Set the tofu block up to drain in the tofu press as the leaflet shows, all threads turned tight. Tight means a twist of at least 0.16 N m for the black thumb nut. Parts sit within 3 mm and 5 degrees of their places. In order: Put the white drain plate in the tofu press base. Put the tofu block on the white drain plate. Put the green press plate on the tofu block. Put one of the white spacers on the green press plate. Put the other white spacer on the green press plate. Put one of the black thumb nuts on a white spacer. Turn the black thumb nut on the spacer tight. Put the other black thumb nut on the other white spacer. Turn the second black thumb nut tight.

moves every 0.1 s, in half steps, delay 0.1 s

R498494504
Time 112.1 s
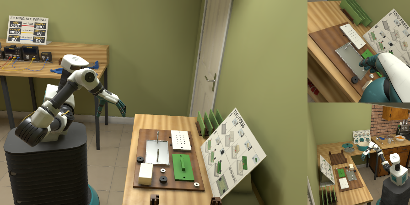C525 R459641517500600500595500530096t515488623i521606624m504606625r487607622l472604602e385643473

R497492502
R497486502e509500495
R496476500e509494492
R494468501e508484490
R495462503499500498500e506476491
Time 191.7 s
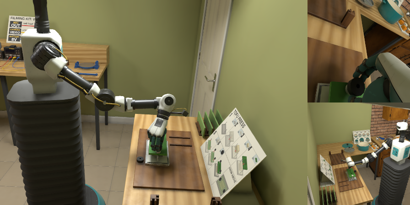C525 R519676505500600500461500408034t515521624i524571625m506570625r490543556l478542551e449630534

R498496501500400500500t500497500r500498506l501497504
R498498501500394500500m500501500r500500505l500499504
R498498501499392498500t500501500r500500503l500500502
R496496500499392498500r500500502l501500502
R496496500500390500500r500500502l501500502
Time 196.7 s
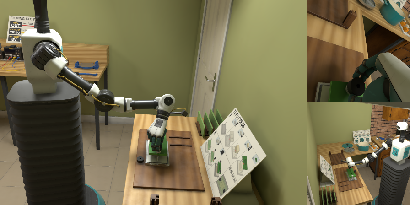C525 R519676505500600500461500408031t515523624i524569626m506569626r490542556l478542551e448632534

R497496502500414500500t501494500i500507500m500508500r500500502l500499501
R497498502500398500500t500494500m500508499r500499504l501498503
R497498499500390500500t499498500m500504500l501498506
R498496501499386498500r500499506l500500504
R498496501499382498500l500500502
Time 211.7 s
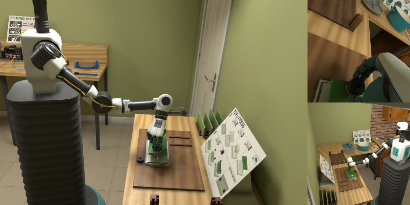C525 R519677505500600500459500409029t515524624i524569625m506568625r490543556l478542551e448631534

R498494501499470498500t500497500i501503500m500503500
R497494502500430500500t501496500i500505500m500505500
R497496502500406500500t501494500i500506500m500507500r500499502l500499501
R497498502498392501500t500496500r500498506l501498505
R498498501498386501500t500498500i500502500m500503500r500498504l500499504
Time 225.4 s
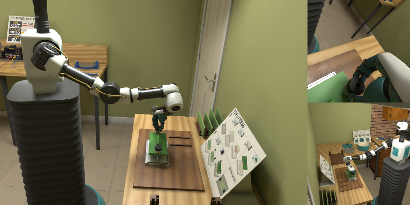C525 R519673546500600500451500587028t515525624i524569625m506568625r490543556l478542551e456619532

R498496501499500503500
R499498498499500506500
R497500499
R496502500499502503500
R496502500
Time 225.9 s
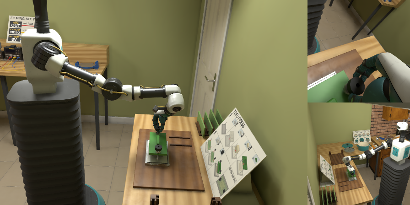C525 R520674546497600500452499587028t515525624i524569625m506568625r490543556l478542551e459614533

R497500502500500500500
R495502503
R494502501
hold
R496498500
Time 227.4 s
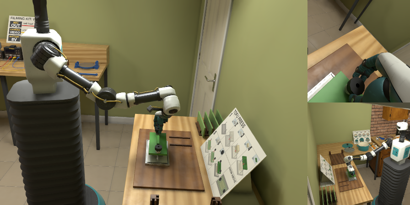C525 R520675546497600500479499598028t513525624i524569626m506568625r490543556l478542551e451628527

R496498500500554500500
R496498500500578500500
R494498499500594500500t504518495i498491497m500492498
R493500500500606500500
R494500501499610498500
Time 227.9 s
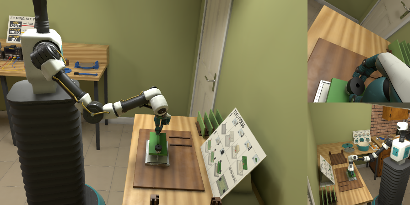C525 R520675546497600502546500589028t514526624i524569625m506568626r490543556l478542551e435644519

R493498504499614498500
R493498504500614500500
R493498504502612499500
R494498506499610498500
R494498506497610499500
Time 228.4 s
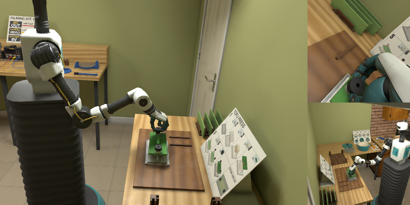C525 R519675546501600503600499509028t514526624i524569625m506568626r490543556l478542551e420655535

R494498506498614501500
R497498507500616500500
R497498507500614500500
R497498507498616501500
R497498507498616501500t505517496i498489498m500491497
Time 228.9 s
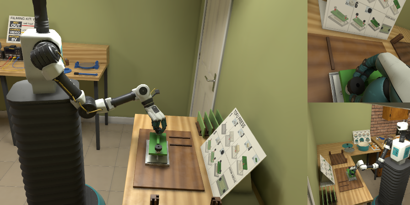C525 R519676546503600502569500428028t514526624i524569625m506568626r490543556l478542551e423651551

R500498507498614501500
R500498507500608500500
R500498504500596500500
R500498504500586500500
R499496503501566502500t502509498i499494498m500495498
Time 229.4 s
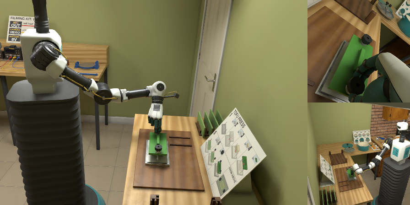C525 R519676546503600498483499402028t515526624i523570626m506568626r490543556l478542551e441633559

R500496500502536503500t500501500i500499500m500499500
R500496500505496504500t500498500i500502500m500502500
R498496501504458502500t500496500i500504500m500504500
R498498501503432501500t501493500i500507500m500507500r500499502l500499501
R496498500500412500500m500507500r500498504l500499503
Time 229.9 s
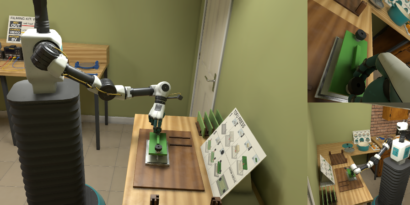C525 R520676546500600501487501401037t514521624i523574626m506573626r490543556l478541551e443631558

R496496500500398500500i500502500m500504500r500499503l501498506
R494496501499390498500i500499500m500500499r500499506
R497496502499386498500l500500502
R498498501500386500500r500500504l500500502
R498498501500386500500r500500502
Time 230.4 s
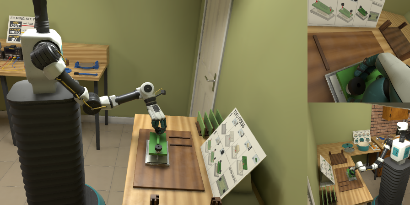C525 R519676546499600500567501426043t515518625i523576626m506576625r490541563l478540556e427647555

R498498501499388498500r500500502
R498498501501388497500l500500502
R498496501502386499500
R498496501501386502500
R498496501501386502500r500499501l501500501
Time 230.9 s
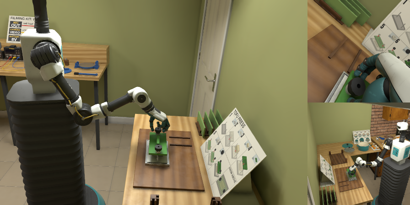C525 R519676546500600499599500517043t515518625i523576626m506576625r490541565l478539559e421654538

R499496503503386501500
R497496502503386501500
R497496502502386503500
R498494501502390503500
R498494501504394502500
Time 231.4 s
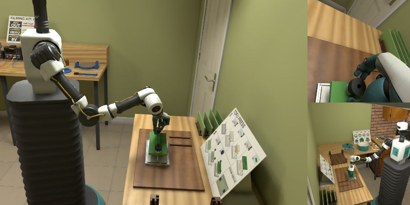C525 R519676546500600499529501596043t515518625i523576626m506576625r490540566l479539560e438642521

R498494501503404501500t500505500i500494500m500496501
R497494502501420502500
R497494502500434500500t500505500i500494500m500495500
R497494502500440500500t500505500i500494500m500494500
R496494500500454500500t500500499i500494500m500494500
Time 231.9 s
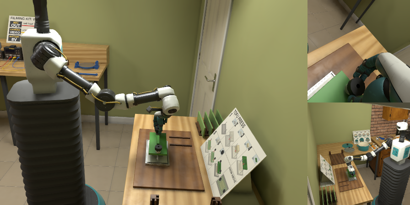C525 R520676546500600500466500594033t515522625i524570626m506571626r490540566l479539560e451627528

Rt500499500i500499500m500495500
Rt499502499i500497499m500499499
Rt500510498i500494498m500497498r500500499l500500499
Rt501516497i499491498m500494498r500500497l500500497
Rt501514497i499492498m500494498
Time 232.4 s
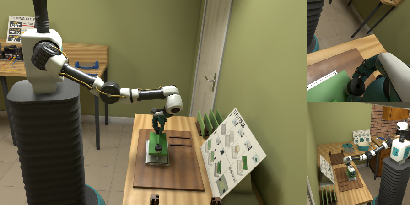C525 R519676546500600500452500588030t516523624i524567626m506568625r490540566l479539559e456619532

Rr500500497l501500497
R494494501m500494498r500500497
Ri499491498r500500497l501500498
R494494501t501514497m500493498r500500497l500500498
Rt501515497r500500497l500500498
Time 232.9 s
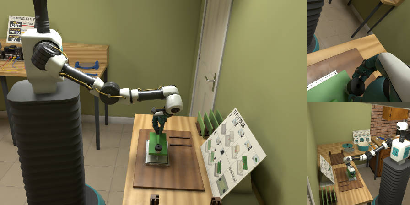C525 R519676546500600500452500588029t516523624i524567626m506567625r490540561l479540555e456620532

Rt501517496i498490497m500492497l500500498
Rt502518496r500501498l500501498
R496494500500504500500l500501498
R496494500500526500500r499501498
R496494500500550500500r499501499l500501499
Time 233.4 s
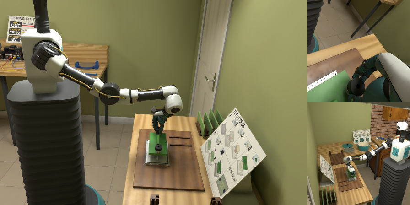C525 R519676546500600500455500589028t515523624i524567626m506567625r491540558l479541552e456620532

R496494500499562498500
R496494500500570500500
R497496502500586500500t504518496r500502499
R497496502500602500500
R495494503501612497500
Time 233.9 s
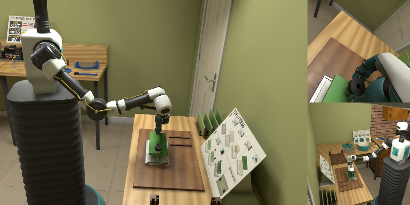C525 R519676546499600499517501599028t514524624i524567626m506567625r490542556l478541551e442638522

R495494503501616497500
R495496503500616500500t505517495m500491496
R495496503500618500500
R495494503499618498500t506516496i498489497m500490496
R495494503499616498500
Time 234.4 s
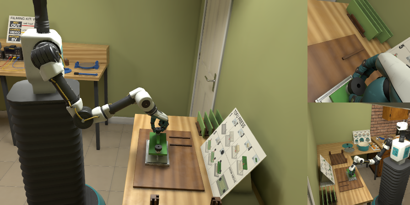C525 R519676546499600501596500527028t514525624i524568626m506569625r490543556l478541551e422654532

R495494503497616499500
R498494504498618501500
R498494504498618501500
R498494504497616499500
R498494504496618500500
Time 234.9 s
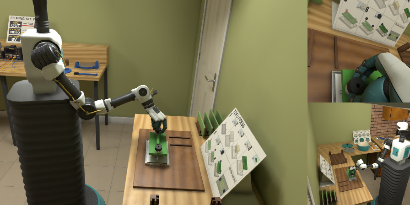C525 R519676546500600501572501430028t517525624i524568626m506568625r490543556l478541551e424649552

R499494506498616501500
R499494506498614501500
R498492504498600501500t501512497i499491498m500494498
R498492504498564501500t501503500i500498500m500498500
R498494504498516501500t501499500i500502500m500501500
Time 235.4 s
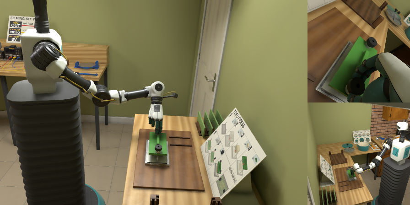C525 R519676546500600500493500400029t516524624i524568626m506568625r490543556l478541551e441633558

R498494504500458500500t501497500i500504500m500503500
R498496504500416500500t501495500i500507500m500505500
R497496502500398500500t499494500i500507500m500507500r500498504l500499504
R496498500500396500500t499496500i499504500r500499504l500499503
R497498499500396500500t499499500m500502500r500500505l501497504
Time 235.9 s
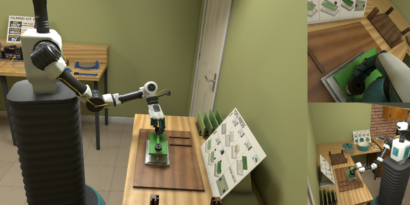C525 R519676546500600501555501416043t516518625i524576626m506576626r490541559l478540554e428646555

R497498499499394498500t499500500r500499505l501499504
R498496501499396498500r500499505l501499504
R498496501500394500500r500499503
R498496501500394500500r500500502l500500502
R497498502502394499500i500499500
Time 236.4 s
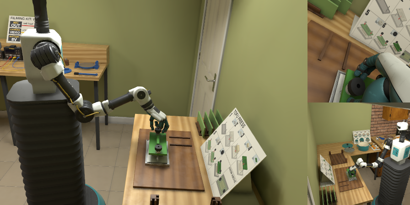C525 R519676546499600500599500486044t515518625i523577626m506576626r490540565l479539559e421653544

R497498502502392499500
R497498502501394502500
R498496501501394502500
R498496501501394502500
R498496501501394502500
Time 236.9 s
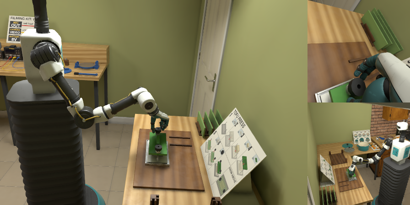C525 R519676546500600499569501572043t515518625i523576626m506576626r490541566l479539560e427651524

R498496501502394503500
R497496499502396503500
R497494499503402501500t500505500i500493500m500495500
R497494502503418501500
R497494502500434500500t500505500i500493500m500494500
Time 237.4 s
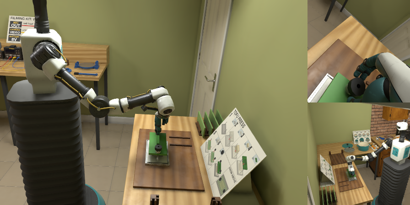C525 R519676546500600500480500598035t515521625i523570626m506572626r490541566l479539560e449631526

R497496502500444500500t500505500i500493500m500494500
R496494500500450500500t499500500i500497500m501494500
R497494502500468500500i500498499m501497500
R496494500t499508498i500494498m500498498l500500499
Rt500514497i499492498m500496498r500500497l501500497
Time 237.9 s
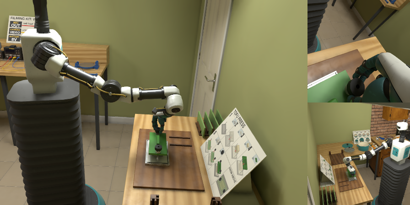C525 R519676546500600501448499585031t516522625i524567626m507567626r490540566l479539559e458617533

Rt501515497i499491498m500495498
Rt501513497r500500497l501501497
R497494502497512499500r500500497l501500497
R497496502497532499500t502513497i499491498m499494498l500500498
R496494500500548500500r500500497l500500498
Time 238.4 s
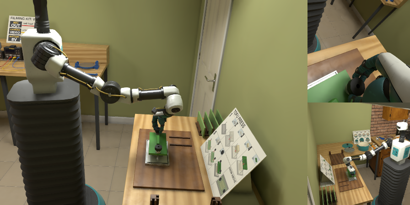C525 R519676546500600499453500588029t515524624i524567626m507568625r490540561l479539555e457619532

R496494500502554499500t502514497r500500497l500500498
R496496500500560500500t503516496i498490497m500493497l500501498
R496496500500578500500t504518496i498489497m500492497r500501498l500501498
R496496500500594500500r500501498
R496494500499604498500l500501499
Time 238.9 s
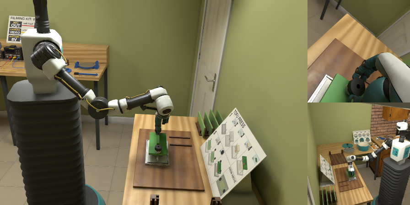C525 R519676546499600500509500600028t514524624i524567626m506567625r490541558l479540552e444636523

R496496500499608498500r499501499
R495496503499614498500
R495496503500614500500
R495496503500616500500t505517496r500501499l500501500
R495496503499614498500
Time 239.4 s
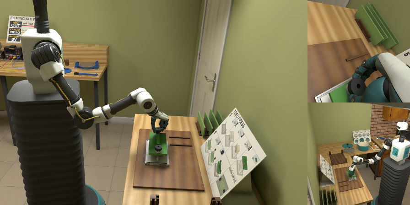C525 R519676546499600501588501548028t514525624i524567626m506568625r490542557l478541551e425652525

R495496503497614499500
R495496503497614499500
R495494503498614501500t505516496i498487497m500491497r500501500
R496494505498614501500
R496496505497612502500
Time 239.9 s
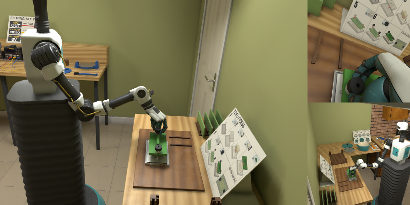C525 R519676546500600502582501442028t517525624i524568626m506568625r490543556l478542551e422651550

R496496505497614502500
R497494507498614501500
R499494506498612501500
R498494504498604501500
R498494504499594503500
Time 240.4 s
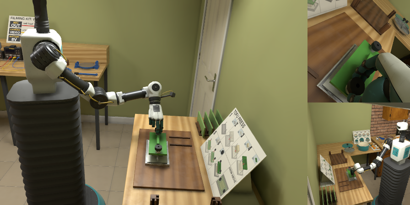C525 R519676546501600500497500400028t517525625i524568626m506567625r490543556l478542551e440635558

R498494504499572503500t501509498i499493498m500496498
R498494504499538503500t500501500i500499500m500499500
R497494502500496500500t500498500i500502500m500502500
R497496502500452500500t501496500i500504500m500504500
R497496502500424500500t501492500i499511499m500508500r500499502l500499501
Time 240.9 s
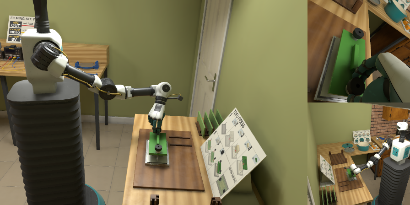C525 R519676546500600500473500404032t517523625i525570627m506569626r490543556l478542551e447625558

R497496502500408500500t499494500i499508499m500508500r500498503l501498503
R497496502500396500500t499498500i499504499m500504500r500497504l501498506
R497498502500390500500t499501500i500499500r500499505l500499504
R497498499500386500500t499501500i500498500m501499500
R497496499499388498500r500500504l500500502
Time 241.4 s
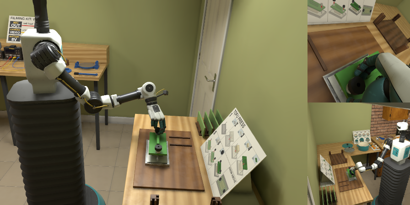C525 R519676546499600501557501418044t516518625i524577626m506577626r490541562l478540556e429645556

R498496501499386498500r500500502
R498496501500386500500r500500502
R498496501500386500500r500500502l501500501
R498496501502386499500
R499496503502386499500
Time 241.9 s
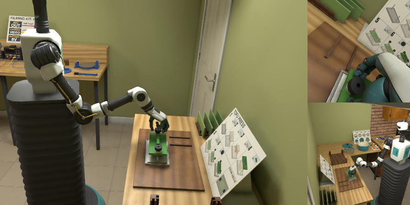C525 R519676546500600499600500505043t515518625i524576626m507576626r490541566l479540559e420654540

R499498503503386501500l500499501
R497498502501386502500
R497496502501388502500
R498494501502388503500
R500494500504390502500
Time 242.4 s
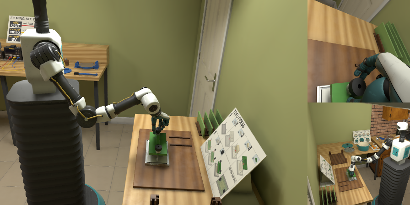C525 R519676546501600498549501587043t515518625i524576626m507576626r490540566l479539560e430648521

R498494501504394502500t500502500i500498500m500498500
R497494502501406502500t500505500i500494500m500494500
R497492502500426500500t500505500
R497494502500442500500t500505500i500494500m500494500
R496494500500446500500t499502500i500494500m500494500
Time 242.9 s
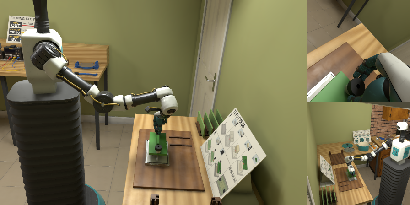C525 R519676546500600500466500594033t516522625i524570626m507570626r490540566l479539560e452626529

R497494502500456500500t499500500i500494500m500494500
R497494502500476500500t499504499i500498499m500498499
Rt500512497i499496498m499497498r500500498l500501498
Rt501519495i499493498m499495497r500500497l501500497
Rt501517496r500500497l501501497
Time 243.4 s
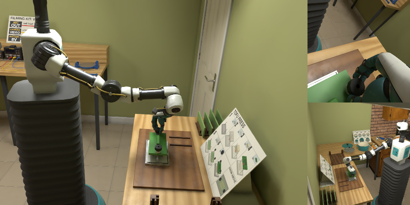C525 R519676546500600500448500585029t516524624i524568625m506568625r490540564l479539558e457617533

R494494501500504500500t501512497i499493498r500500497l501501497
R495494503498520501500t501511498r500500497
R495494503498540501500r500500497l500500498
R496494500499550498500i499494499r500500497l500500498
R496494500501554497500
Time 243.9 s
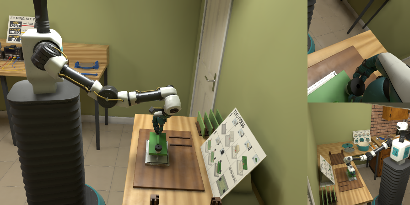C525 R519676546499600499465500594029t515523624i524568625m506567625r490540560l479540554e454624530

R496494500502566499500t503514497r500501497l500501498
R497496502500584500500t503516496i499493498m500494498l500501498
R497496502500600500500t504518496i499491498m500492498
R497494502500608500500r499501499l500501499
R495496503500614500500
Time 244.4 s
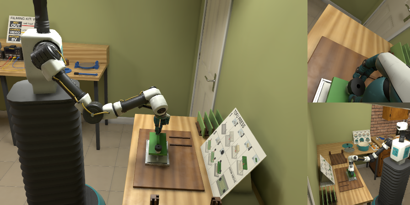C525 R519676546499600499543501590029t514524624i523568626m506568626r490541557l478541551e434645520

R495496503499616498500m500491497r500501499
R495496503499618498500
R497496502499618498500
R497496502499618498500
R495496503497618499500
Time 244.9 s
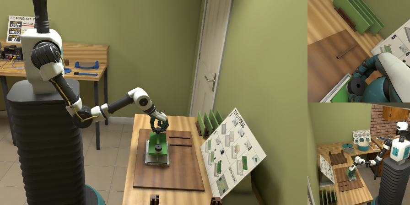C525 R519676546500600501598500519028t515525624i524569626m506568626r490542556l478542551e422654531

R496496505498618501500
R498496504497618502500t503515496i499489497r499501499
R498496504497616502500
R498494504497616502500
R498494504498616501500
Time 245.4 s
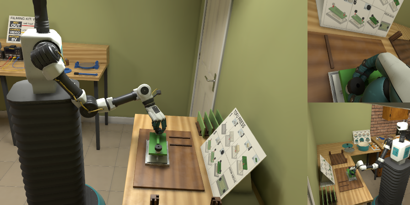C525 R519676546500600501558501419028t516525624i524568626m506568626r490543556l478542551e427647554

R498494504498614501500
R498494504498600501500t502511497i499493498m500495498
R498494504497560502500t501503500i500499500m500499500
R498494504498508501500t500499500i500502500m500502500
R498494504501450502500t501497500i500504500m500504500
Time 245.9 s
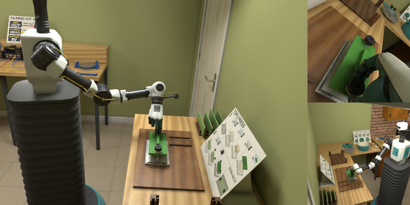C525 R519676546500600500496500400030t515523625i524569626m506569626r490543556l478542551e440634558

R497496502501410502500t501494500i500507500m500507500r500499501l500500501
R494498501500390500500t500494500i500506500m500507500r500498504l501498503
R496498500499386498500t499497500i499503500l501497504
R497496499499384498500m500501500r500499506l500499504
R500496500499382498500l500499503
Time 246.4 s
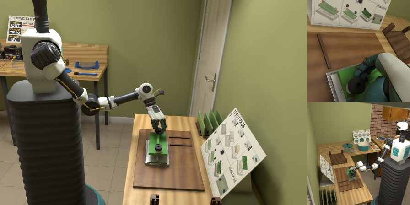C525 R519676546500600501571501430044t516518625i524576626m506577626r490541560l479540554e426648554

R498496501500382500500r500500504
R498496501500382500500r500499503l501500502
R498496501502384499500r500500502l501500502
R498496501502382499500r500500502
R497498502503384501500l500500502
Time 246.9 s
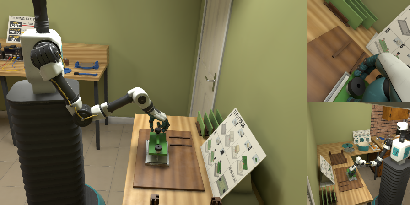C525 R519676546500600499597500526043t515518625i523576626m506577626r490540565l479539558e421654535

R498496501501382502500
R498496501501382502500
R498496501503384501500
R498496501504390502500
R498494501501398502500t500504500i500496500m500495500
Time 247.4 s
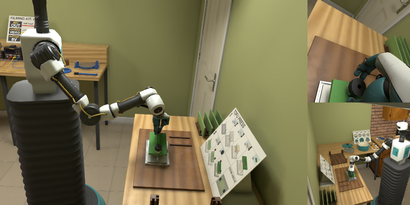C525 R519677546501600499518501598043t515518625i523576626m506576626r490540566l478539560e439640521

R498492501501414502500t500505500i500494500m500494500
R497492502501432502500t500505500i500494500m500494500
R496494500500442500500t500505500i500494500m500494500
R496496500500446500500t499500500i500494500m500494500
R497494502500458500500i500494500m500494500
